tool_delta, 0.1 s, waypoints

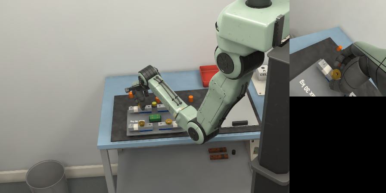R -113 1142 1554, 1 100 1, -29 -1 96, 40, tips 19 26 149, 31 85 150, 8 86 149, -14 49 79. Base. Camera 1222, -5 58 81, 100 8 0

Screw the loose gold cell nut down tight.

R500508500500499500499t499500500i500500500m500499500r500500500 B500500500
